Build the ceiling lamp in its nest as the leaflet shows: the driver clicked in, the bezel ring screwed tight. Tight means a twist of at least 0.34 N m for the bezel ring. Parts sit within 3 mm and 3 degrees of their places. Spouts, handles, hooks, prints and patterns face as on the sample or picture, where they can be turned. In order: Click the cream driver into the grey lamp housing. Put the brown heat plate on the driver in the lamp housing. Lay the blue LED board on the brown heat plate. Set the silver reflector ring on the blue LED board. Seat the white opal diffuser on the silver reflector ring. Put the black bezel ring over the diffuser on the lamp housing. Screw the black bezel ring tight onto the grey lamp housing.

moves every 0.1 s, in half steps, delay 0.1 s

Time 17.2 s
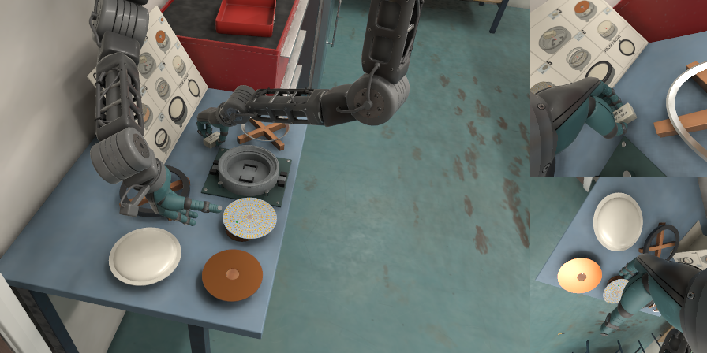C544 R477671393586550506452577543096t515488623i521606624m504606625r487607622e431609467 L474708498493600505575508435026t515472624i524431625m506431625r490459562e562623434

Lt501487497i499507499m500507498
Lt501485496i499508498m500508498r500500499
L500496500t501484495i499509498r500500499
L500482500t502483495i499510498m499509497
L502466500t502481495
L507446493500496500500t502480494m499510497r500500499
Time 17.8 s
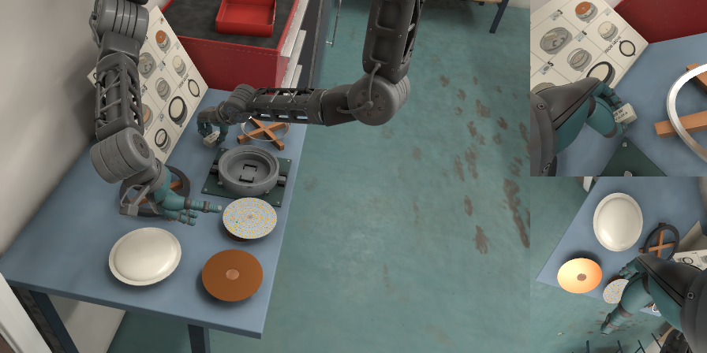C544 R477671393586550506452577543096t515488623i521606624m504606625r487607622e431609467 L474705498493600505575508435025t515471624i524432625m506431625r490459561e564623434

L514432482500492500500t502479493i499511497m500510496
L530442461500484500500
L546464441500474500500t502477492i498512496m500511496
L556484429500468500500
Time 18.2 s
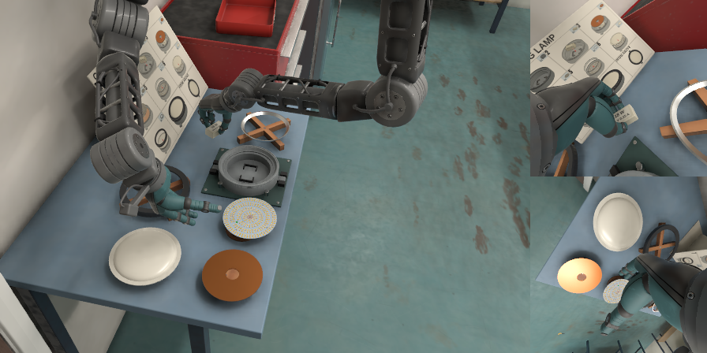C544 R477671393586550506452577543096t515488623i521606624m504606625r487607622e431609467 L479693492493600505581509442025t515471624i524432625m506432625r490459560e578620432

L559494426500466500500t503475491i498513496m499512496r500499499
L557502425500466500500
L557506425500468500500t503473490i498514496m500513495
L554508429500468500500
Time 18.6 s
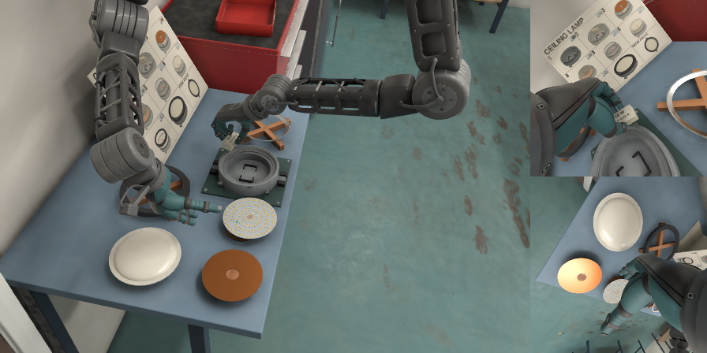C544 R477671393586550506452577543096t515488623i521606624m504606625r487607622e431609467 L490692477492600503592509461024t515471624i523432625m506432625r490458559e593615433

L550510438500472500500t503471489i498515496m500514495r500500499
L536518460500482500500t503470488i499516495m499515494
L518524479498490500500
L505518493t504468487i498517495r500500499
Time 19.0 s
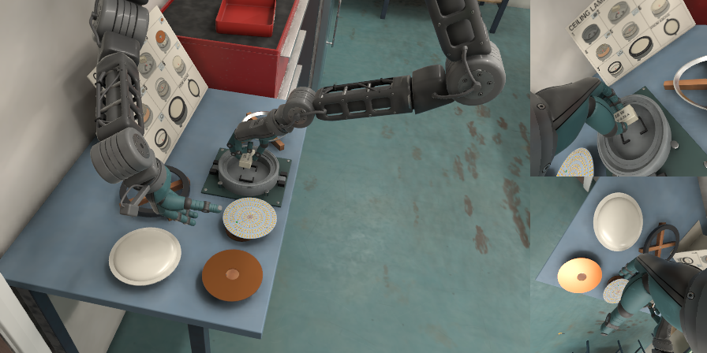C544 R477671393586550506452577543096t515488623i521606624m504606625r487607622e431609467 L500694465492600502598509480024t515471624i523432625m506432625r490458559e605608435

Lt504467486m500516494
hold
Lt504466485i498519494m499517493
Lt504465484m499518493
